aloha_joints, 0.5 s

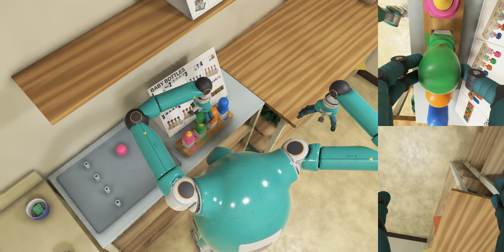R joints 84 146 -58 135 128 -95 -26, 151 -429 281, 0 0 -100, 75 66 0, 126, tips 0 -75 146, 12 74 147, -12 74 147. L joints 104 41 -71 103 -76 92 110, 384 14 201, -2 -1 -100, 91 42 -2, 42, tips 0 29 145, 12 -30 146, -12 -30 146. Torso joints 486. Base. Camera -305 346 1453, 46 -18 -87, -34 -94 2
[1.814, 0.709, -1.240, 1.791, -1.320, 1.610, 1.911, 0.34, 0.000, 0.029, 0.145, 0.012, -0.030, 0.146, -0.012, -0.030, 0.146, 1.472, 2.549, -1.008, 2.364, 2.237, -1.667, -0.460, 1.00, 0.000, -0.075, 0.146, 0.012, 0.074, 0.147, -0.012, 0.074, 0.147, 0.486, 0.000, 0.000, 0.000]

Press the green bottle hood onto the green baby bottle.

[1.786, 0.712, -1.255, 1.809, -1.350, 1.586, 1.912, 0.22, 0.000, 0.001, 0.134, 0.012, -0.006, 0.139, -0.012, -0.006, 0.139, 1.472, 2.549, -1.008, 2.364, 2.237, -1.667, -0.460, 1.00, 0.000, -0.075, 0.146, 0.012, 0.074, 0.147, -0.012, 0.074, 0.147, 0.486, 0.000, 0.000, 0.000]
